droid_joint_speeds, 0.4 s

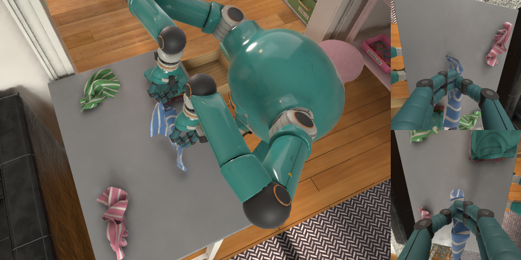R joints 139 54 -64 119 -74 100 91, 415 -39 935, 21 2 -98, -97 -12 -21, 0, tips 0 -5 145, 12 4 147, -12 2 146. L joints 152 75 -80 130 -66 92 94, 395 132 933, 21 2 -98, 97 9 21, 0, tips 0 6 145, 12 -5 147, -12 -5 146. Torso joints 276. Base. Camera 516 537 1740, -18 -46 -87, -94 33 2

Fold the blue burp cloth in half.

[0.04, -0.03, 0.02, 0.06, 0.06, 0.00, 0.19, 1.00, 0.000, 0.000, 0.000, 0.000, 0.000, 0.000, 0.000, 0.000, 0.000, 0.02, 0.07, 0.05, 0.10, 0.05, 0.00, 0.02, 1.00, 0.000, 0.000, 0.000, 0.000, 0.000, 0.000, 0.000, 0.000, 0.000, 0.000, 0.000, 0.000, 0.000]
